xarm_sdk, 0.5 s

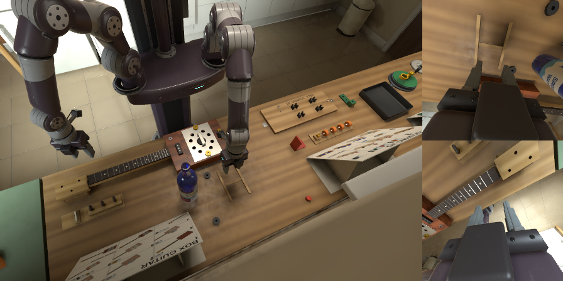R 252 -431 195, 0 0 -100, -35 -94 0, 48. L 490 75 118, 9 0 -100, -1 -100 0, 46. Base. Camera 766 -184 948, -44 24 -86, 41 91 5
right.set_servo_cartesian([252.1, -430.7, 194.7, 180.0, 0.0, -20.3])
right.set_gripper_position(430)
left.set_servo_cartesian([489.6, 74.8, 117.7, -180.0, -5.2, -0.4])
left.set_gripper_position(413)
base.move(0.0, 0.0, 0.0)

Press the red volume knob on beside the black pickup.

right.set_servo_cartesian([250.2, -430.4, 195.3, 180.0, 0.0, -20.3])
left.set_servo_cartesian([487.9, 75.0, 118.6, -180.0, -5.2, -0.4])
base.move(54.5, 23.2, 0.1)
